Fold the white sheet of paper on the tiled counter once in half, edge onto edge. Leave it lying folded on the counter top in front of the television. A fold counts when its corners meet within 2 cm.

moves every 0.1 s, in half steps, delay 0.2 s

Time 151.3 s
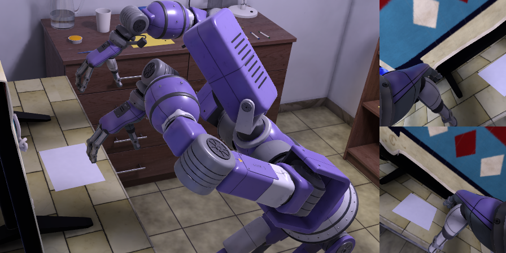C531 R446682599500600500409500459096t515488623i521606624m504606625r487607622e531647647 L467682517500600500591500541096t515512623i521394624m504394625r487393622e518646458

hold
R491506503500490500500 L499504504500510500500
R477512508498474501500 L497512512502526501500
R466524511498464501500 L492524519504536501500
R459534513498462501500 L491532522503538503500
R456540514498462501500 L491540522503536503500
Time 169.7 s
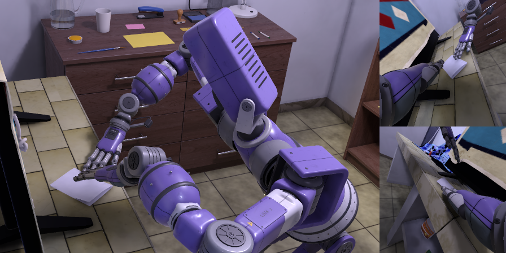C531 R455747579491597477462475411030t556604575i527644596m505653603r482645597e517673653 L465716507489599498575507435030t555396575i526356597m505347602r482355597e530676430

R500422535m500499500
R497422551m500503496
R498434558500500500500
R499444560e539482501
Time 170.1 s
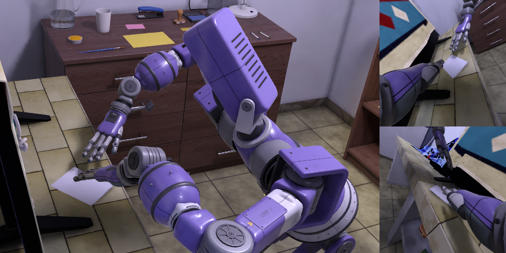C531 R455733585491597478463476410027t556604575i527644596m505648608r482645598e524668654 L465716507489599498575507435030t555396575i526356597m505347602r482355597e530676430

R501456554
R499468546
R499482531
R500494515
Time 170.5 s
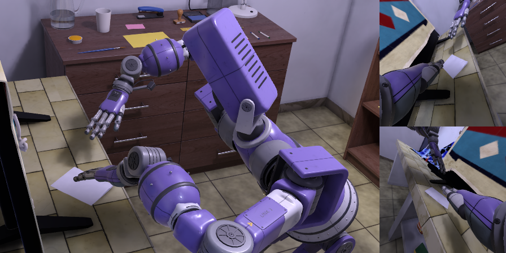C531 R455722597490597478463476411028t556604575i527644596m504650606r482645598e532665654 L465716507489599498575507435030t555396575i526356597m505347602r482355597e530676430

hold
hold
hold
hold
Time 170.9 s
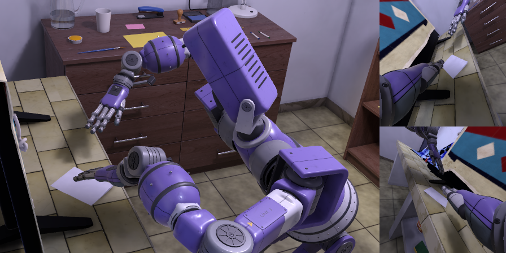C531 R455720600491597478463476411028t556604575i527644596m504650606r482645598e534665654 L465716507489599498575507435030t555396575i526356597m505347602r482355597e530676430

hold
hold
hold
hold
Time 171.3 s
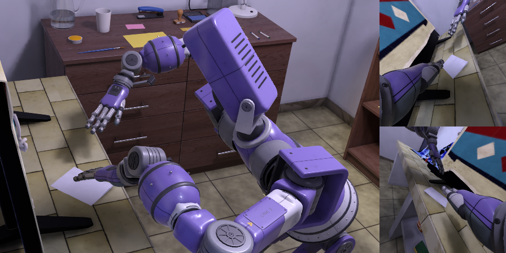C531 R454720599491597478462476411028t556604575i527644596m504650606r482645598e534665654 L465716507489599498575507435030t555396575i526356597m505347602r482355597e530676430

hold
hold
hold
hold
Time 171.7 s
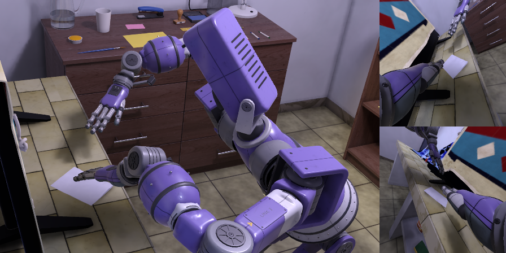C531 R454720599491597478462476411028t556604575i527644596m504650606r482645598e534665654 L465716507489599498575507435030t555396575i526356597m505347602r482355597e530676430

done
